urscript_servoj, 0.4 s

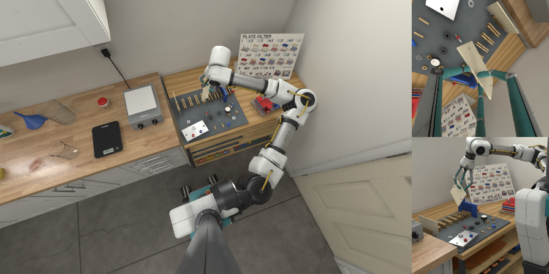R joints 110 57 -91 115 86 -85 54, 636 -255 240, 38 3 -93, 92 6 38, 28, tips 0 -27 200, -4 -1 192, -26 16 203. Torso joints 334. Base. Camera 72 -28 973, 33 -13 -93, -36 -93 0
servoj([1.9266, 0.9918, -1.5908, 2.0000, 1.5065, -1.4855, 0.9447])
rq_move(214)
set_thumb([0.000, -0.027, 0.200])
set_index([-0.004, -0.001, 0.192])
set_middle([-0.026, 0.016, 0.203])
set_torso([0.334])
set_base([0.000, 0.000, 0.0000])

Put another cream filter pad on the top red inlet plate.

servoj([1.8745, 1.4187, -1.5385, 2.2246, 1.3892, -1.3426, 1.0884])
rq_move(200)
set_thumb([0.000, -0.023, 0.199])
set_index([-0.022, -0.013, 0.180])
set_middle([-0.018, 0.021, 0.202])
set_base([0.000, 0.000, -0.0002])
